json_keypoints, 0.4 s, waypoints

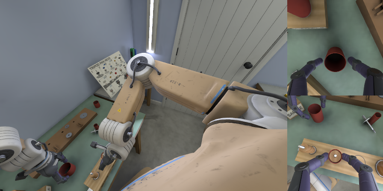R 305 18 80, 37 34 -86, 67 -74 -1, 26, tips 0 -22 145, 0 21 146. L 378 194 45, 0 0 -100, 100 -4 0, 60, tips 0 39 146, 0 -38 147. Base. Camera 84 -48 614, 58 -44 -69, -60 -80 0
{"right": {"points": [260.7, -23.2, 183.5, 289.7, 35.2, 80.2, 320.7, 0.7, 79.8], "thumb": [0.0, -21.9, 145.3], "index": [0.0, 21.2, 146.1]}, "left": {"points": [378.2, 194.6, 165.3, 418.5, 192.7, 45.4, 338.2, 195.8, 45.3], "thumb": [0.0, 38.8, 145.9], "index": [0.0, -38.1, 146.9]}, "base": [0.0, 0.0, 0.000]}

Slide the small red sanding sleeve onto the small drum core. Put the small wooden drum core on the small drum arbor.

{"right": {"points": [260.4, -23.4, 179.1, 294.3, 29.7, 75.8, 315.7, 6.0, 75.5], "thumb": [0.0, -13.7, 142.7], "index": [0.0, 10.9, 143.4]}, "left": {"points": [378.1, 194.4, 165.6, 417.8, 192.5, 45.6, 338.6, 195.6, 45.5], "thumb": [0.0, 36.3, 145.9], "index": [0.0, -35.8, 146.9]}, "base": [0.2, -0.1, 0.000]}
